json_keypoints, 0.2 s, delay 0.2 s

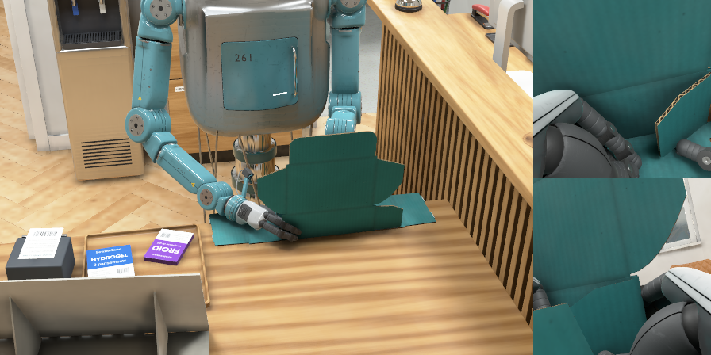R 507 12 818, 27 87 -41, 91 -9 40, 29, tips 17 30 123, 21 76 126, 4 72 125. L 482 76 816, -4 -45 -89, -95 -26 18, 0, tips 14 -45 123, 21 -50 125, 4 -43 120. Base. Camera 2038 -297 1913, -84 14 -52, 17 99 -1
{"right": {"points": [474.5, -92.5, 867.6, 484.4, 14.2, 808.3, 528.9, 9.7, 827.7], "thumb": [17.4, 30.4, 123.2], "index": [20.6, 75.9, 125.6], "middle": [3.9, 72.4, 124.8]}, "left": {"points": [487.3, 130.1, 922.8, 472.8, 73.5, 817.5, 491.8, 78.8, 813.9], "thumb": [14.4, -44.9, 122.7], "index": [21.0, -49.9, 125.1], "middle": [4.1, -43.4, 120.3]}, "base": [0.0, 0.0, 0.000]}

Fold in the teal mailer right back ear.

{"right": {"points": [471.5, -90.6, 862.6, 478.5, 15.8, 801.1, 528.8, 10.8, 822.9], "thumb": [14.8, 24.1, 124.5], "index": [20.8, 74.4, 125.5], "middle": [4.0, 73.0, 125.3]}, "left": {"points": [473.0, 165.2, 911.1, 464.5, 94.8, 813.8, 483.7, 99.7, 810.6], "thumb": [15.6, -37.9, 123.2], "index": [21.1, -56.9, 125.1], "middle": [3.2, -57.2, 124.2]}, "base": [0.0, -0.1, 0.000]}
